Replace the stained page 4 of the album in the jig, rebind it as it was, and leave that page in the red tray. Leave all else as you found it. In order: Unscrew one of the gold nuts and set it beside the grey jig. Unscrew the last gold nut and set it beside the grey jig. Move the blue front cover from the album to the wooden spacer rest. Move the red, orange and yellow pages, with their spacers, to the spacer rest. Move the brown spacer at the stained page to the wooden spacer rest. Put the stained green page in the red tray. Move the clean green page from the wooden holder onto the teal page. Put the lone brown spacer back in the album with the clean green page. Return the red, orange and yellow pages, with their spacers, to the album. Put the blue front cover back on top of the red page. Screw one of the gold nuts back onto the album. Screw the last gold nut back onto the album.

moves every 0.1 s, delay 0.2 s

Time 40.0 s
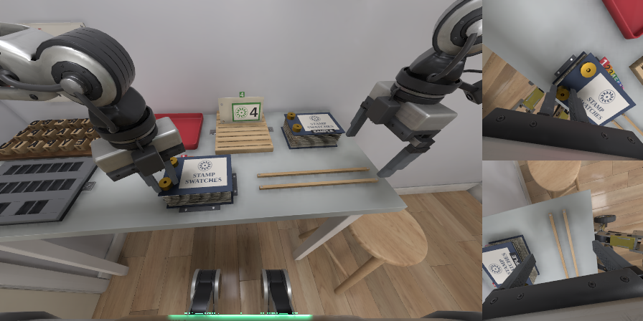C549 R564561308500600500506500400110e616505258 L458568294500600500561500579023e388503280 E500549

L500500500500446500500
L500500500500445500500
L500500501500445500500e502492497
L500500501500445500500
L500500501500445500500
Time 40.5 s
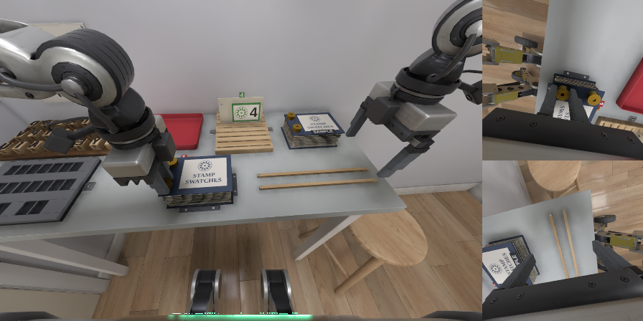C549 R564561308500600500506500400110e616505259 L458568294500600500474500597023e389499279 E500549

L500500500500446500500e502491497
L501500500500446500500
L500500500500446500500
L500500500500445500500e504490497
L500500500500445501500
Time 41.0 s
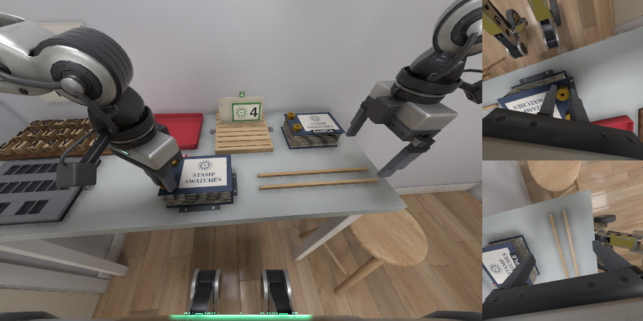C549 R564561308500600500506500400110e616505258 L458568294500600500402500518023e390495277 E500549

L500500500500445500500
L500500500500446500500e505490496
L500500500500446500500
L500500500500445500500
L500500500500445500500e507487497
